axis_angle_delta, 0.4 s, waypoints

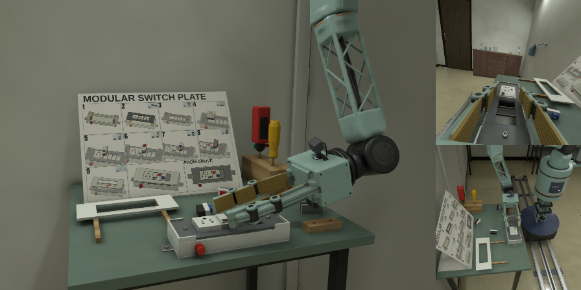R 539 -461 65, 97 0 -25, 0 -100 1, 66. Camera 812 219 344, -33 -92 -20, -94 33 1

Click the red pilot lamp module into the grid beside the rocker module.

position: -1.1 -1.5 3.3; rotation: -0.60 0.80 0.02 23.5; gripper: 6.9
